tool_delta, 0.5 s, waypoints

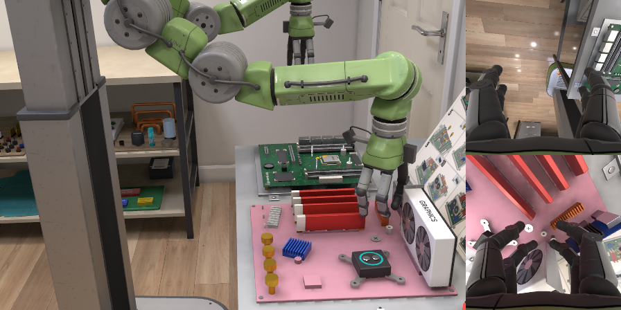R 264 530 929, -1 100 1, 64 0 77, 50, tips 18 -37 148, 18 29 149, -18 18 146, -18 -18 146. L 173 420 1534, 0 100 0, 6 0 -100, 126, tips 18 74 147, 18 -74 147, -18 -74 147, -18 74 147. Base. Camera 588, -2 41 91, 100 4 0

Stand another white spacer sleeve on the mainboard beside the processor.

R500500500500500500526t500487500i500513501m500500500r500500501 B500500500
